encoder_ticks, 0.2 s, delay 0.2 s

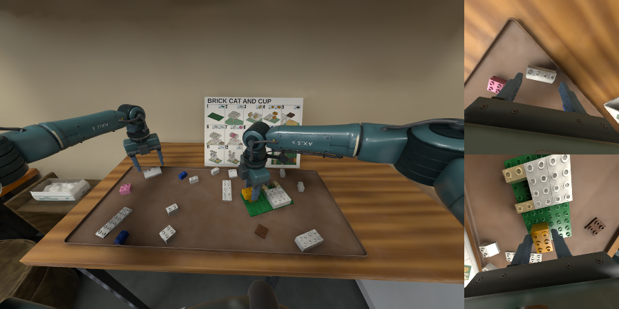R joints 98 10 -105 82 -80 78 -48, 477 5 46, 1 0 -100, -89 -46 -1, 40. L joints 94 53 -99 67 -85 86 54, 546 412 53, -1 0 -100, 64 -77 -1, 73. Torso joints 411. Base. Camera 116 14 442, 81 13 -57, 16 -99 0
3167,2165,858,2986,1133,2935,1507,40,3119,2651,919,2813,1076,3026,2658,73,411,0,0,2048

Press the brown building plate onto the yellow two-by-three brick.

3214,2184,894,3015,1169,2984,1483,40,3119,2651,919,2814,1076,3026,2659,73,411,0,0,2048
